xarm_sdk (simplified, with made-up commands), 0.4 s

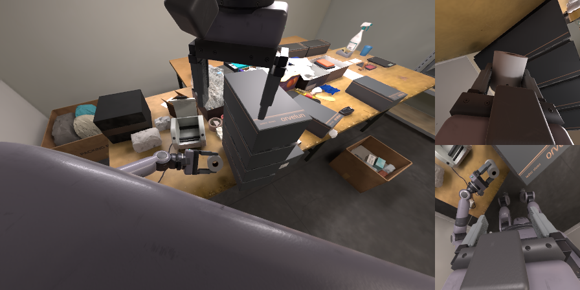R 335 65 472, 0 0 -100, 0 -100 0, 94. L 428 138 91, 44 -84 -31, 75 15 65, 63. Camera 130 24 623, 58 19 -79, 31 -95 0
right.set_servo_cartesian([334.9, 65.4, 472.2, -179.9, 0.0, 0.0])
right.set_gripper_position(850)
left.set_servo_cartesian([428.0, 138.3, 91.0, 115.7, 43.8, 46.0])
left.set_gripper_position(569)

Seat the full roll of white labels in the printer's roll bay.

right.set_servo_cartesian([334.7, 65.3, 472.3, -179.9, 0.0, 0.0])
left.set_servo_cartesian([437.3, 152.4, 109.7, 112.3, 15.0, 36.6])
left.set_gripper_position(479)
